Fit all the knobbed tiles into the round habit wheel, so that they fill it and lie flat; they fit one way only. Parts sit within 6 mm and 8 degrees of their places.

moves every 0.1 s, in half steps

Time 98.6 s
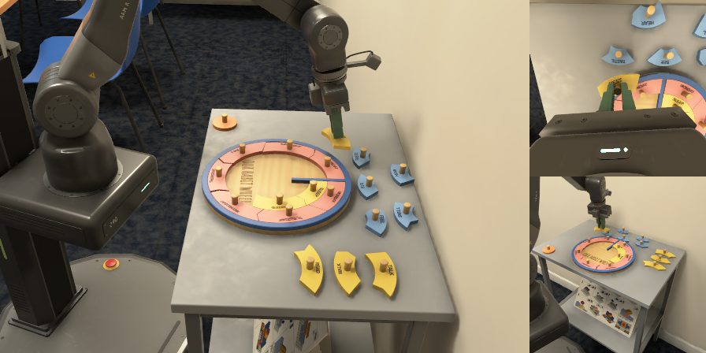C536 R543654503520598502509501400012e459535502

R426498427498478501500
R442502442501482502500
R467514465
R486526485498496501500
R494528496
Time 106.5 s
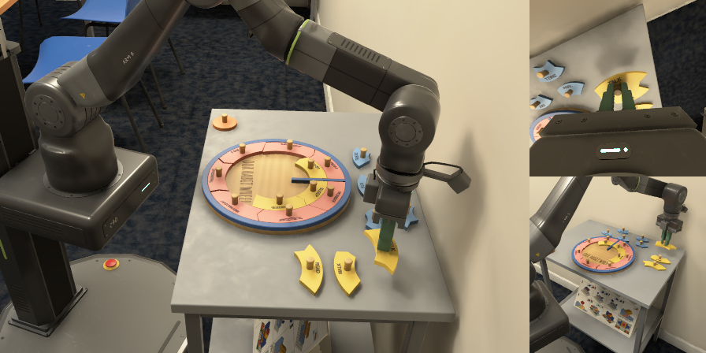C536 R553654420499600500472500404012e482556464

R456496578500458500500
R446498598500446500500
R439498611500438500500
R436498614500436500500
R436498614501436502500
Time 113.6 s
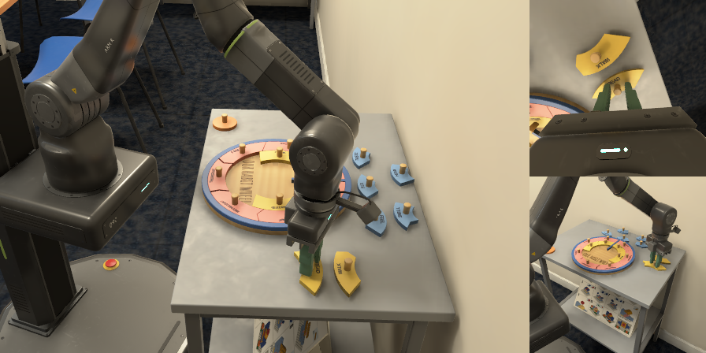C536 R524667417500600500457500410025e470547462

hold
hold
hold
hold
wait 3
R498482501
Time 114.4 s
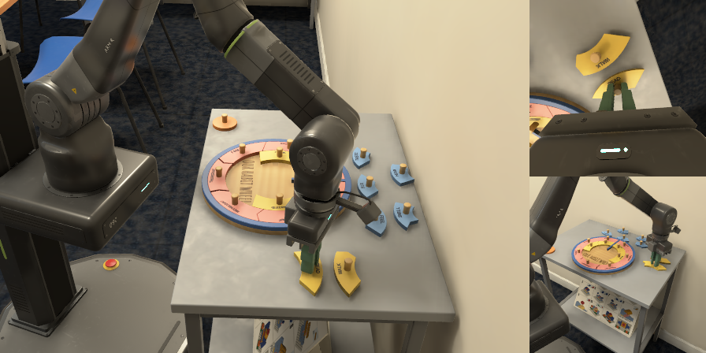C536 R524666417500600500457500410013e470547462

R498464501
R500448500
R499444503500498500500
R496456511500490500500
R490476521500480500500
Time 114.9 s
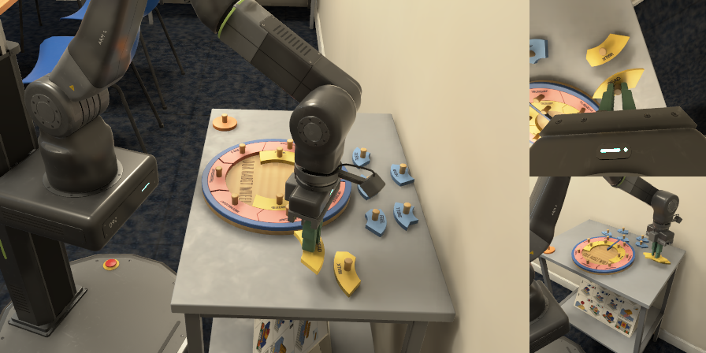C536 R523655419500600500462500408013e464542465

R482490540500460500500
R475496559500442500500
R468498576500426500500
R464498585500414500500
R462498590500408500500
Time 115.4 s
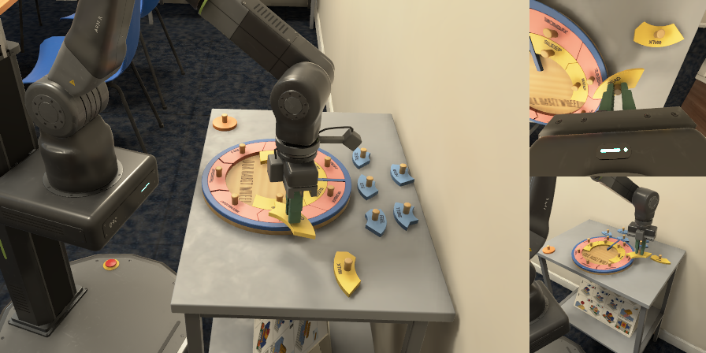C536 R515654437500600500525500403013e457536474

R461498593501406502500
R461498593501406502500
R462498590502406499500
R460498591502406499500
R461500593500406500500
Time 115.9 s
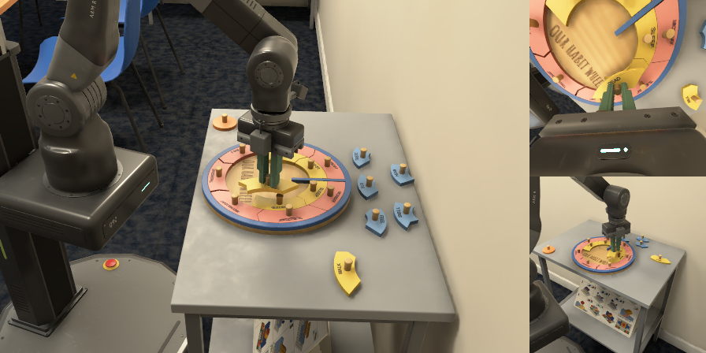C536 R506654459500600500586500450013e447529485

R461500593500404500500
R462498590501406502500
R464498585503412501500
R466498577503420501500
R474500560502438499500
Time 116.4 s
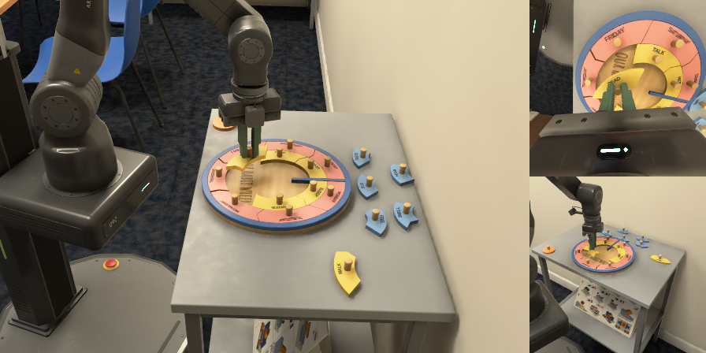C536 R496654482500600500595500531013e437526494

R483502542502456499500
R491512522500476500500
R495524509500490500500
R496528502
R498524501
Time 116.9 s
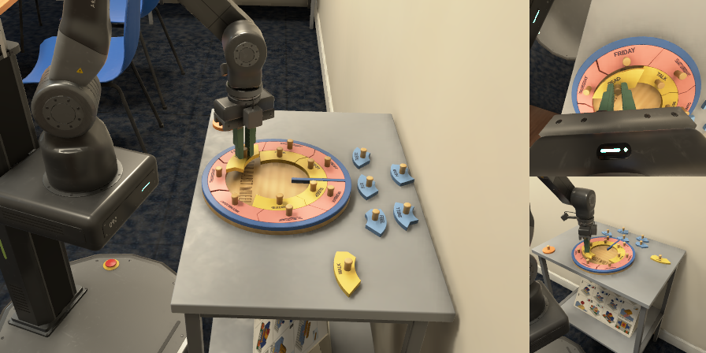C536 R494658488500600500586500551013e438526497

R500512500
R500504500
R499500498
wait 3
R499502498
R499506498500498500500
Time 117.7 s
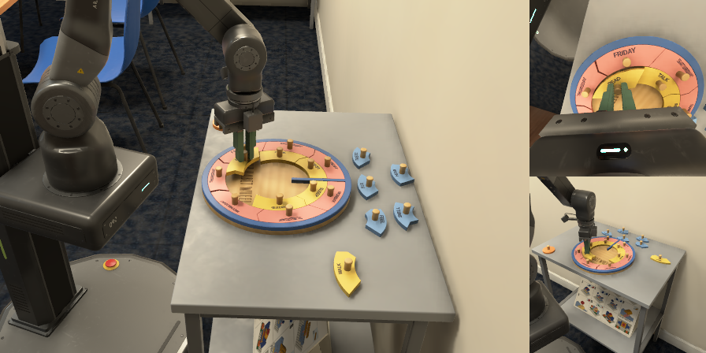C536 R494660488500600500586500551013e440527497

R499510498
R500512500
R499512503500502500500
R497510504500504500500
R497506504500504500500
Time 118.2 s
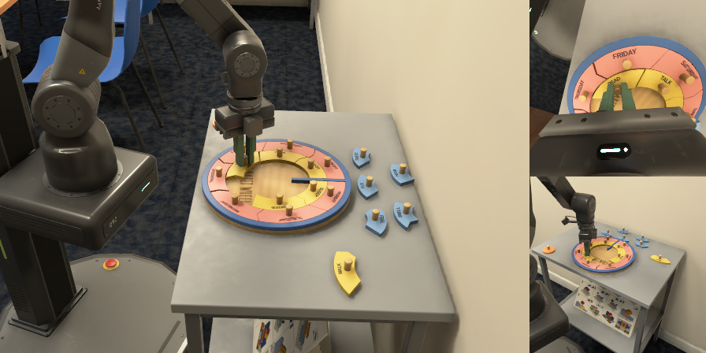C536 R494664489500600500587500550013e443528498

hold
hold
hold
R498500501500500500512
hold
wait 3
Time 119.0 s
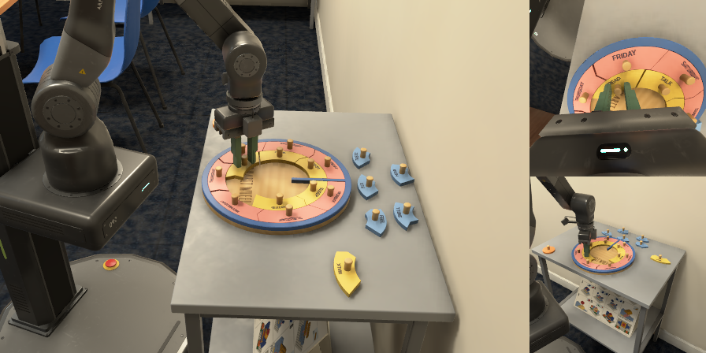C536 R494664489500600500587500549025e444528498

hold
R499492498
R499480498
R499468498
R501462497500504500500
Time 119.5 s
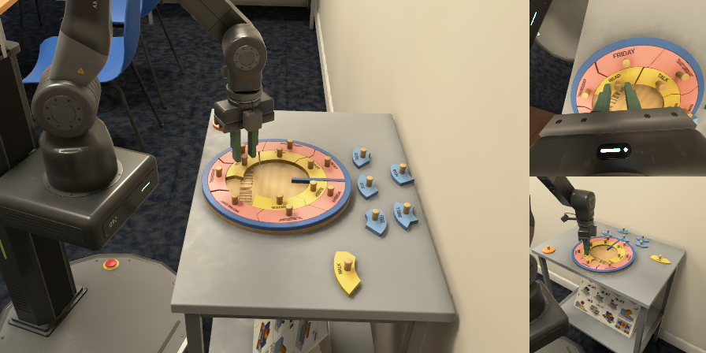C536 R494660489500600500587500549025e440527497

R510466484500514500500
R521482465500528500500
R536496442500546500500
R551500419500564500500
R561500403500578500500
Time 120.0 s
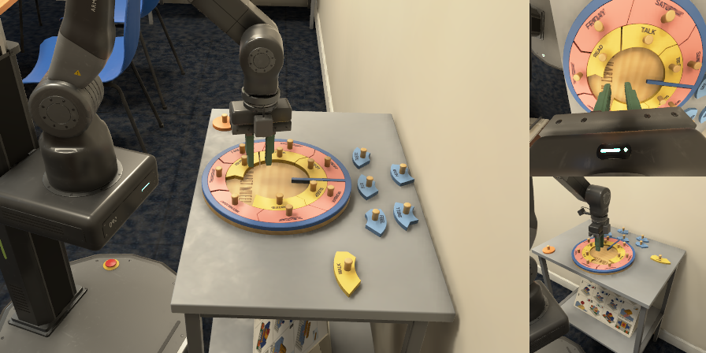C536 R503656474500600500599500510025e443527492

R564500395500584500500
R565500392499586498500
R565500392497586499500
R566500394498586501500
R566500394498588501500
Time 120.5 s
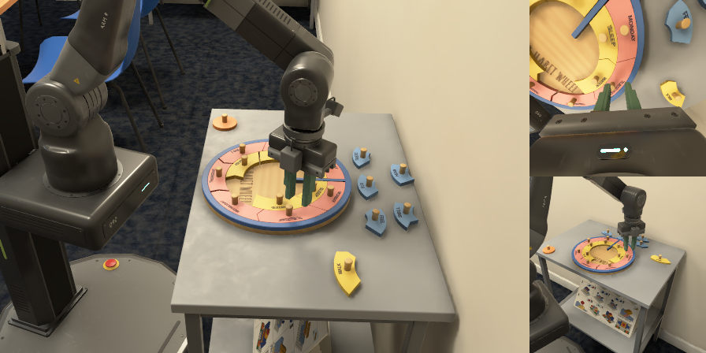C536 R521656446499600500576501435025e459535480

R566498394499586498500
R564498395499586498500
R559498402498578501500
R551500417498568501500
R535504440499550498500
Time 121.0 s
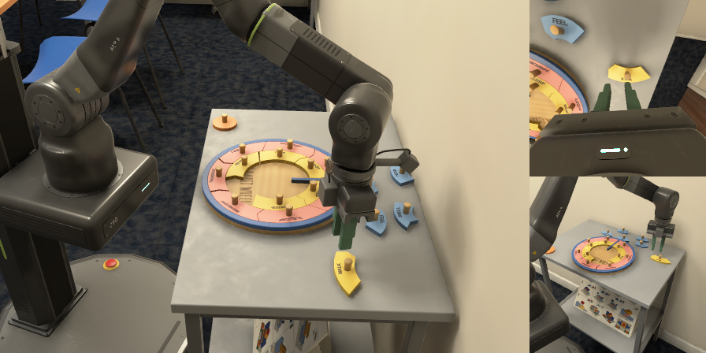C536 R537656420499600500515501401025e472547466

R521510465499530498500
R510516484499514498500
R503518496
R498514501
R499506503
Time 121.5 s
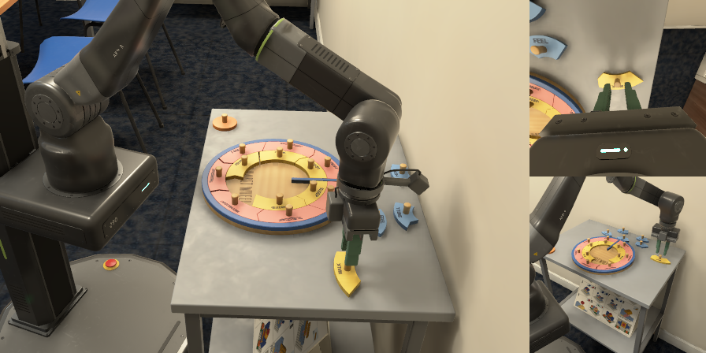C536 R539660417500600500505500400025e476551462

hold
hold
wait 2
R498516501
R498532501
R498532501
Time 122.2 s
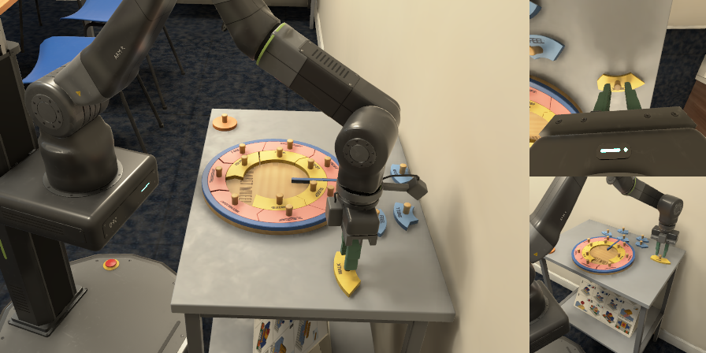C536 R540664417500600500506500400025e477553462

R498522501
R498510501
hold
hold
R498498501500500500484
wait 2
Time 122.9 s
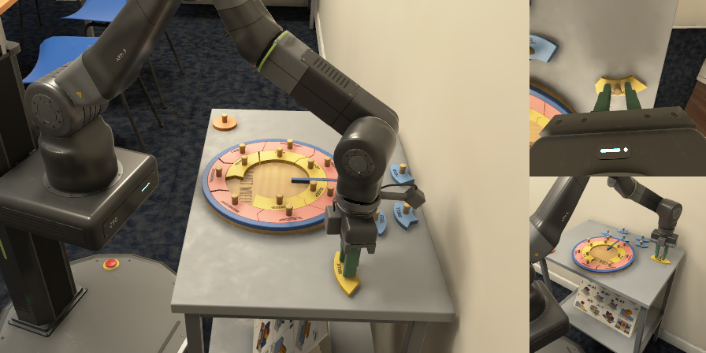C536 R539667417500600500506500400025e478554461

hold
hold
hold
R500498500500500500496
hold
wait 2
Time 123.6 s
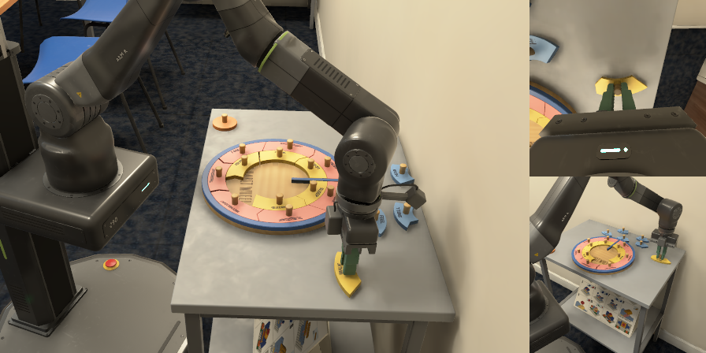C536 R540667417500600500506500400012e478554461

R498482501
R498464501
R497448504
R496446504
R484458517500496500500
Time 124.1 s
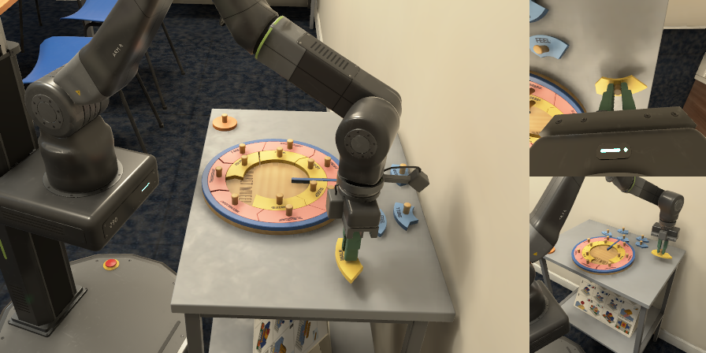C536 R539659417500600500506500400012e475550463

R469474533500492500500
R449486559498486501500
R430494579500482500500
R416496593500478500500
R413498594501478502500
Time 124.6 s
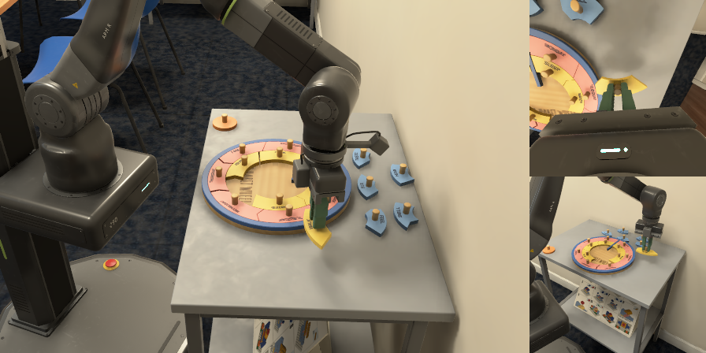C536 R524654434500600500520500402012e462538473

R413498594501478502500
R413500594501478502500
R414498596500476500500
R416498593500478500500
R426498581503480501500
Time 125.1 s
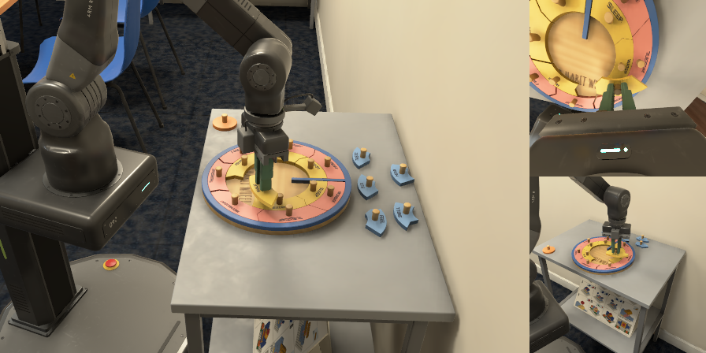C536 R501654459500600499540499408012e444528486

R440502563503484501500
R463514538
R482526518500496500500
R496528506
R500522500
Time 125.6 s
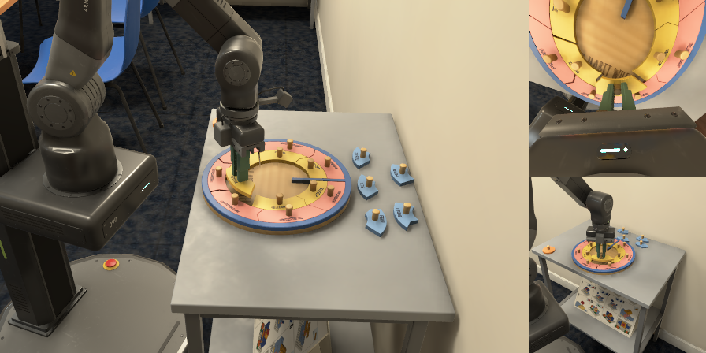C536 R492658468500600500547500412012e440527489

R500512500
R500504500
hold
hold
R497502499
R497508499
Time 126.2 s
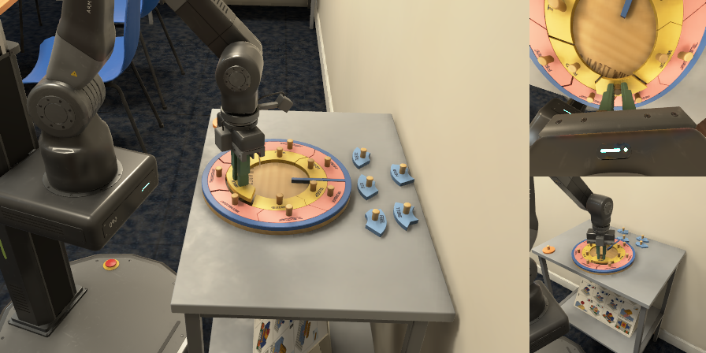C536 R492661468500600500547500412012e442527489

R498512501
R498512501
R497512499
R496510497
R497506499
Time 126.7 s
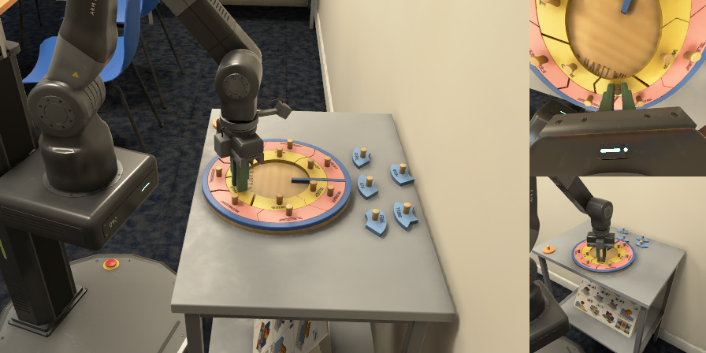C536 R492664468500600500547500412012e445528489

hold
hold
R498500501500500500513
hold
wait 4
R499492498
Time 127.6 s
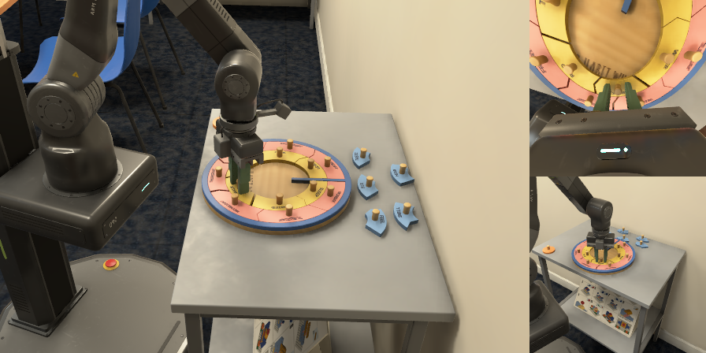C536 R492664468500600500547500412025e445528489

R499480498
R500468500
R504460503500502500500
R524466504500510500500
R555482507500522500500
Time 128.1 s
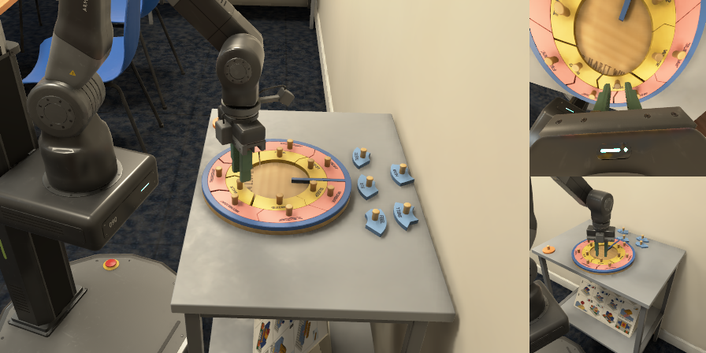C536 R493657468500600500546500411025e439526489

R585496509501536502500
R608500511500546500500
R621500514500550500500
R623500515500550500500
R623500515500550500500
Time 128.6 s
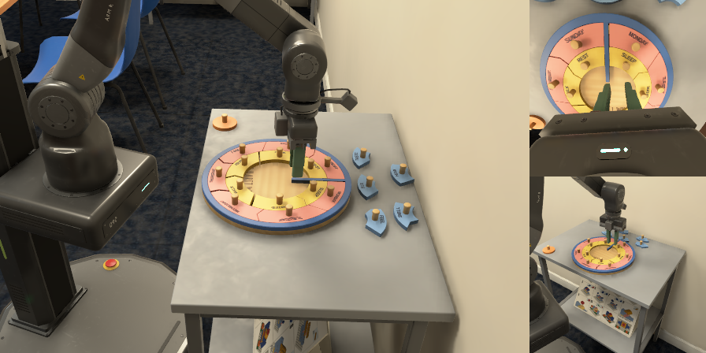C536 R523656472499600500505500400025e458534490

R623500515501552497500
R621500514501550497500
R614498513499546498500
R589502509499538498500
R555510507501524497500
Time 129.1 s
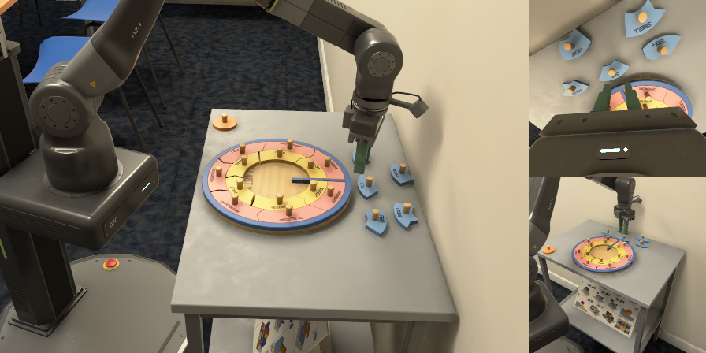C536 R554656476499600500462499407025e478547492

R526516503501512497500
R510518502
R500514500
R497508499500500500500
hold
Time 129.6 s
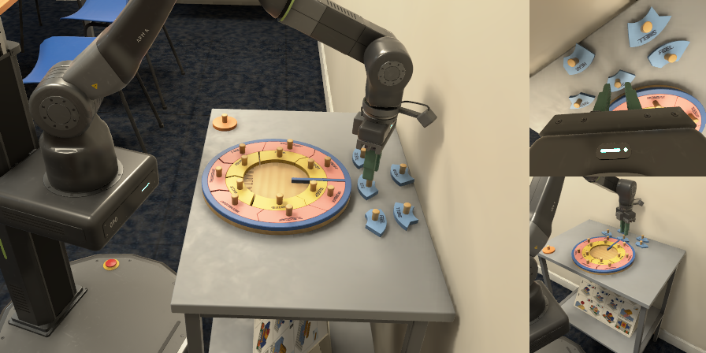C536 R557660476500600500457500410025e481551492

hold
hold
R497514499
R497530499
R497532499
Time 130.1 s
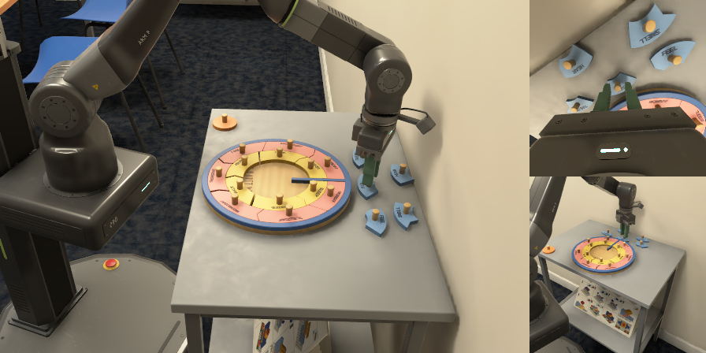C536 R557665476500600500457500410025e483552492

R497522499
R498510501
R498502501
hold
R497498499500500500483
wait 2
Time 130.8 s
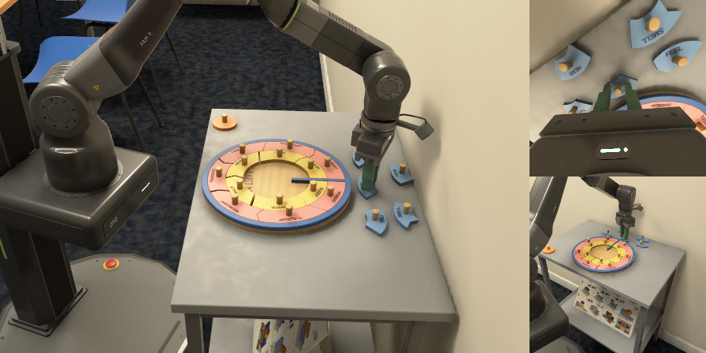C536 R557667476500600500457500410025e484554492

hold
hold
hold
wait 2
R499480498
R499462498
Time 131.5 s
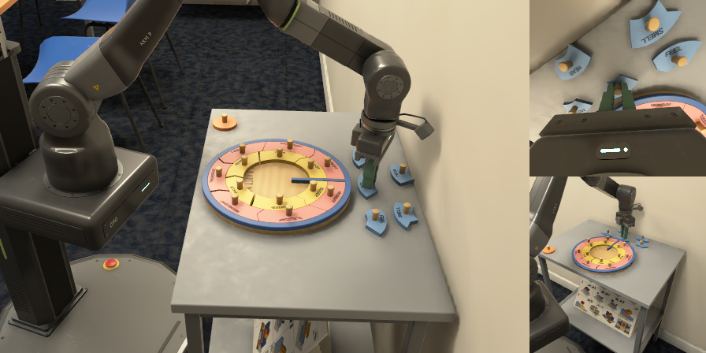C536 R557666476500600500457500410013e484553492

R497446499
R496444500500498500500
R493456499500488500500
R486476498500474500500
R471490496500452500500
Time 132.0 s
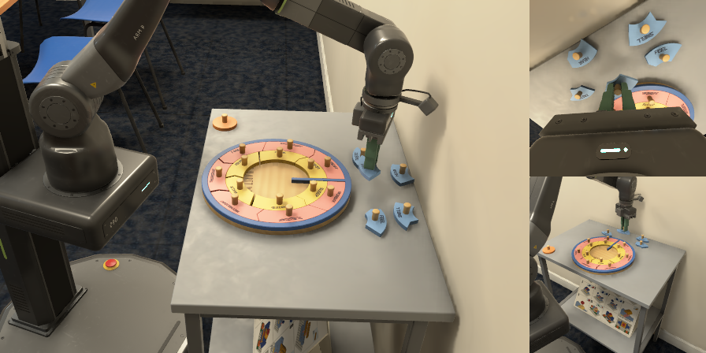C536 R556655476500600500463500407013e478548492

R459496493500434500500
R449498492500418500500
R444500490500408500500
R442498491500404500500
R442498491501404502500
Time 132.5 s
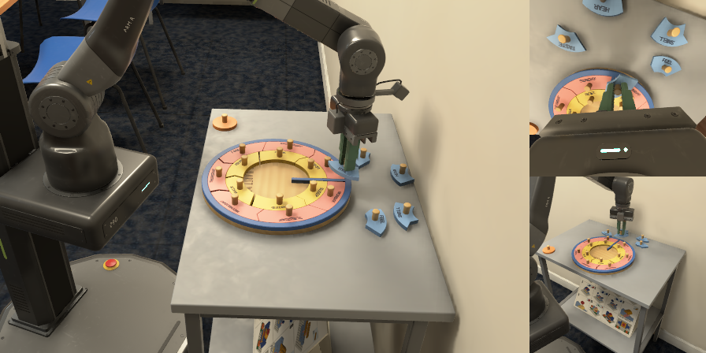C536 R543654474500600500541500409013e470541491

R442498491501402502500
R442498491500402500500
R442498491500402500500
R442498491500404500500
R445498492500406500500
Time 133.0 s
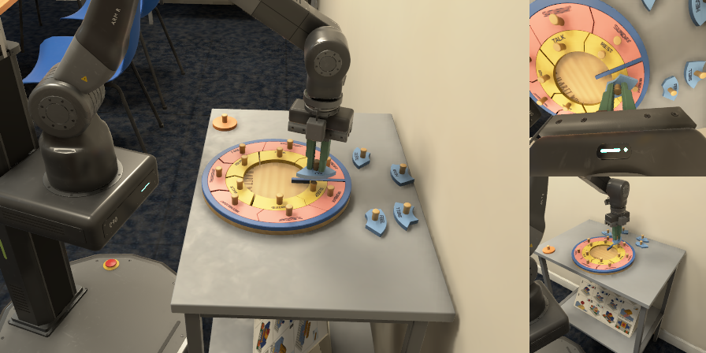C536 R528654471500600500597500476013e460535490

R447498493500412500500
R457500494500428500500
R469502495500448500500
R480512496500470500500
R490522498500486500500
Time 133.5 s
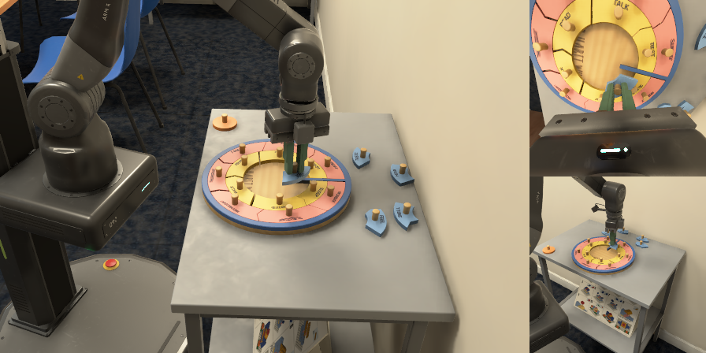C536 R518655470500600500595500531013e454532490

R496528500
R498524501500498500500
R498514501
hold
hold
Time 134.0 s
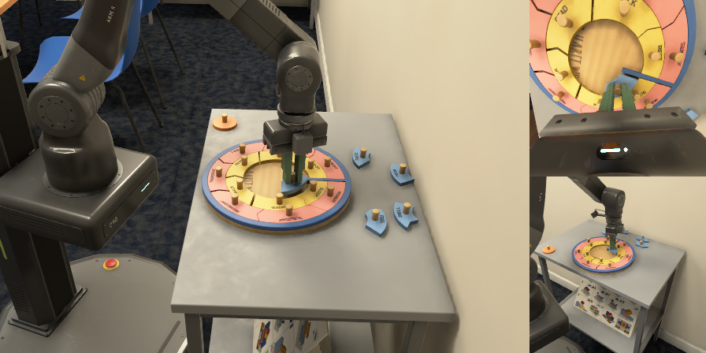C536 R518660470500600500594500535013e458534489

hold
R499502498
R502506499
R502510499
R500512500
R502512499499494498500
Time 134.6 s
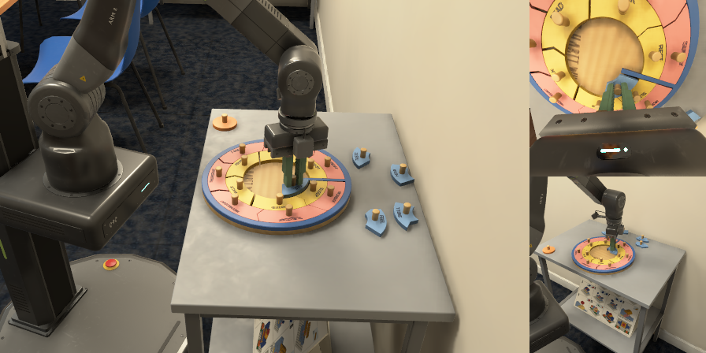C536 R518662470500600500594500535013e460535489

R505510502499490498500
hold
R500500500500498500500
hold
hold
R500500500500500500512
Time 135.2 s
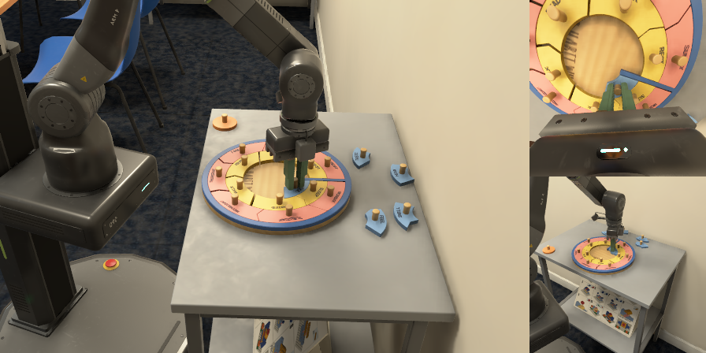C536 R519664470500600500592500540013e461536489

hold
hold
hold
R497492499
R497478499
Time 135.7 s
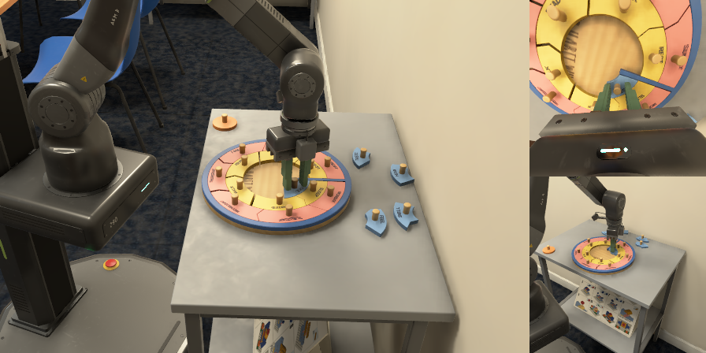C536 R519663470500600500592500540025e461536489

R498466501
R501458502500502500500
R508462503503510501500
R521478507505524502500
R542492513508544503500
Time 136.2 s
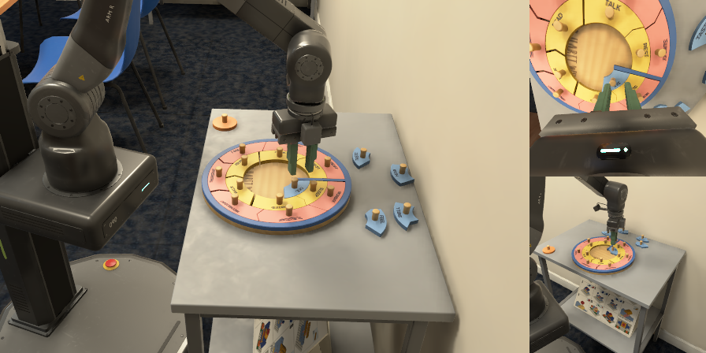C536 R523655471499600502596500527025e457534489

R562498521512562501500
R575500526515576499500
R580500527517584498500
R585498527518586496500
R586498529516588492500
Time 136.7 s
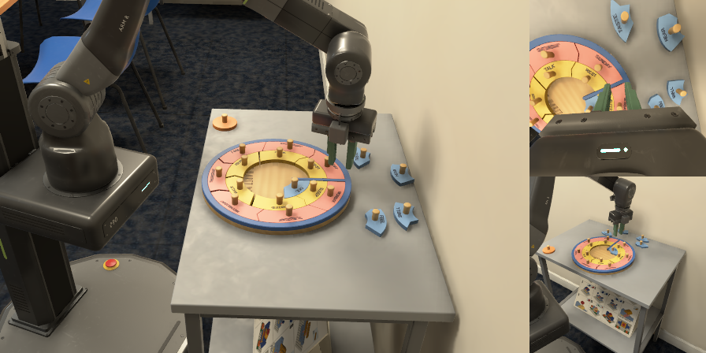C536 R544655478507599515590500456025e468540489

R587498528514588488500
R587498526513588487500
R587498526511586486500
R586498525507586483500
R580498523505580484500
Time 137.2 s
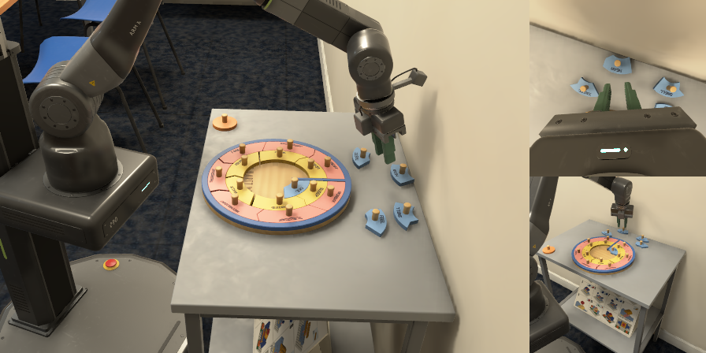C536 R568655485530595509529500404025e475545493

R570496519504570485500
R549502514501552488500
R529508508500530491500
R513516503499514494500
R503518501
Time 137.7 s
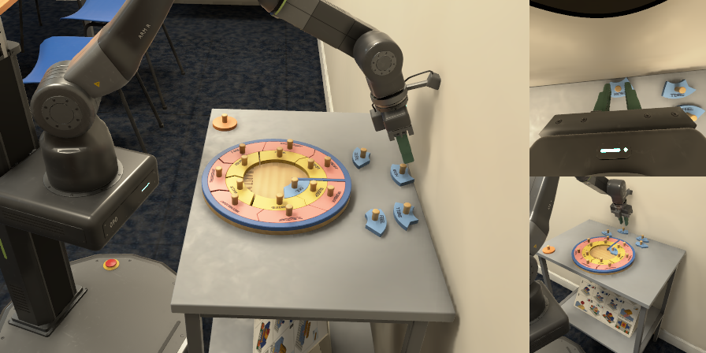C536 R578658488539592498496500400025e480550499

R498514501
R497506499500500500500
hold
hold
R499514498
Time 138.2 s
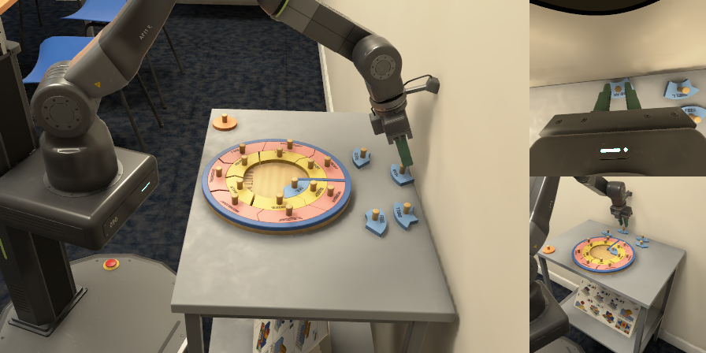C536 R578659488539592498496500400025e481551499

R499530498
R497532499
R498522501
hold
R497502499
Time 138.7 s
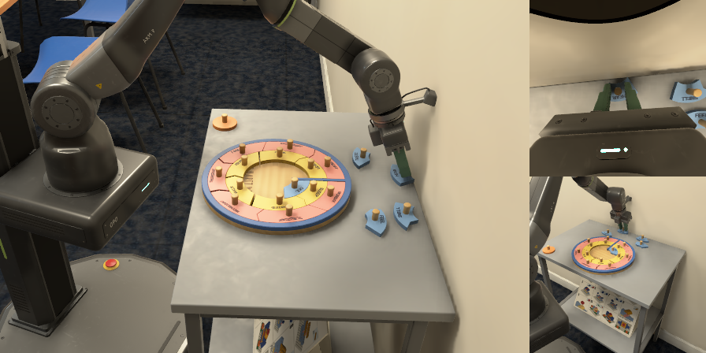C536 R578666488538592498496500400025e484554499

hold
R497498499500500500484
hold
hold
hold
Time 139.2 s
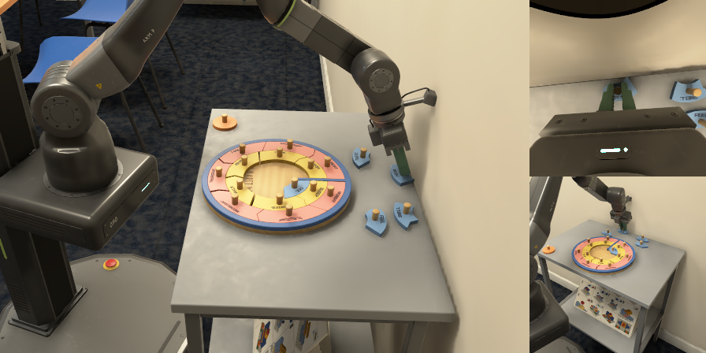C536 R578666488538592498496500400013e484554499

hold
hold
R499498498500500500496
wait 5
R498480501
R498462501
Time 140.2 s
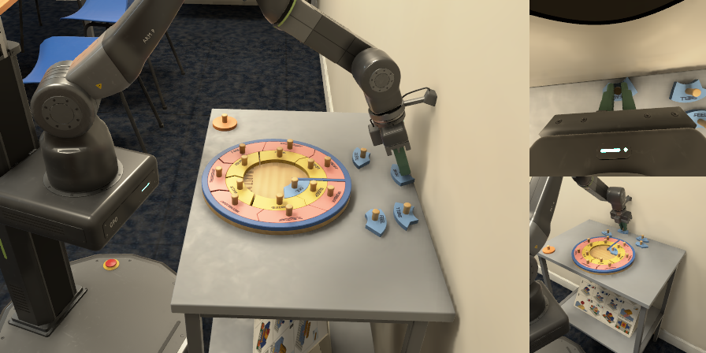C536 R578665488538592498496500400013e483553499

R496446500
R492444497502498499500
R476456492500490500500
R453476485500478500500
R418490478500464500500
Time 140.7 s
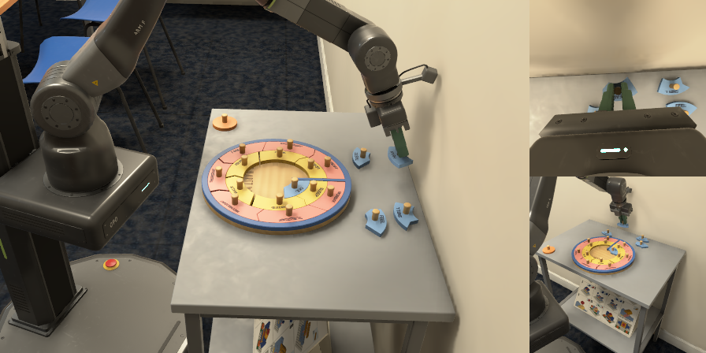C536 R574654487539592500501500400013e475546497

R389494470500452500500
R374496466500444500500
R371498465501440502500
R370500466501440502500
R368500467501440502500
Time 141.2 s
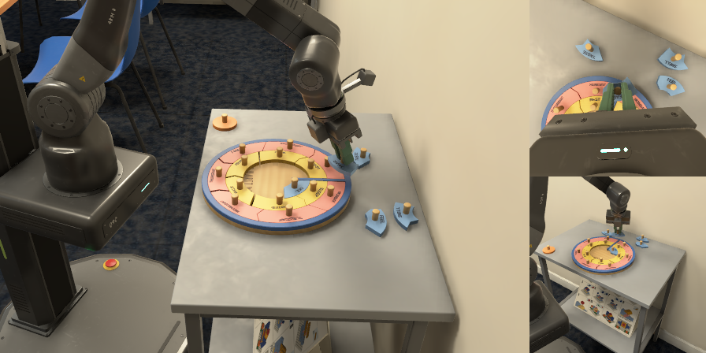C536 R541653478534592520552500415013e458534487

R367498465501440502500
R371498465501442502500
R387500471501448502500
R408502476499458503500
R441514484498474501500
